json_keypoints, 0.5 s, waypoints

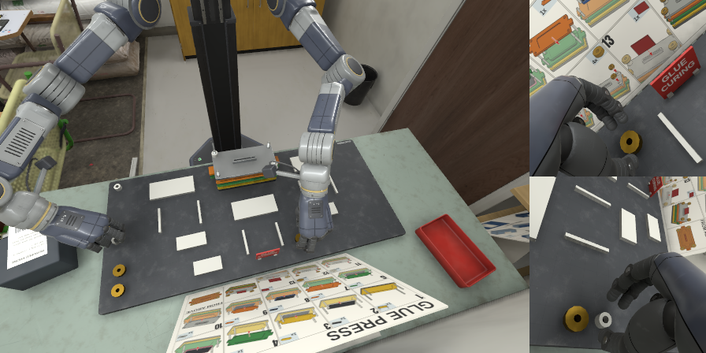R 588 -371 53, 0 1 -100, 34 94 1, 30, tips 15 24 125, 24 69 125, 6 69 125, -10 40 66, -22 39 60. L 698 94 53, 0 0 -100, -98 17 0, 35, tips 15 -22 124, 24 -72 126, 6 -72 126, -10 -40 66, -21 -39 60. Base. Camera 870 -79 654, -51 18 -84, 25 97 5
{"right": {"points": [588.0, -371.5, 172.9, 579.5, -394.1, 52.7, 596.6, -347.4, 53.0], "thumb": [15.2, 24.4, 124.5], "index": [24.0, 69.2, 125.2], "middle": [5.9, 69.1, 125.3], "ring": [-9.9, 39.9, 66.2], "little": [-21.6, 38.8, 59.6]}, "left": {"points": [698.2, 94.2, 172.7, 670.9, 98.8, 52.7, 725.1, 89.2, 52.7], "thumb": [15.2, -21.8, 124.5], "index": [23.6, -71.7, 125.8], "middle": [6.5, -72.0, 125.6], "ring": [-9.8, -40.3, 66.0], "little": [-21.1, -38.7, 60.0]}, "base": [0.0, 0.0, 0.000]}

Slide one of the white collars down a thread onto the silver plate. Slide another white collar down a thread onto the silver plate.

{"right": {"points": [590.1, -371.9, 156.7, 583.4, -390.2, 36.6, 597.1, -352.9, 36.7], "thumb": [15.2, 29.4, 124.5], "index": [24.0, 65.2, 125.2], "middle": [5.8, 64.1, 125.3], "ring": [-10.0, 40.0, 66.0], "little": [-21.4, 38.8, 59.6]}, "left": {"points": [698.0, 94.0, 172.7, 670.7, 98.6, 52.7, 725.1, 89.0, 52.6], "thumb": [15.4, -22.3, 124.4], "ring": [-9.9, -40.2, 66.0], "little": [-20.8, -38.7, 60.0]}}
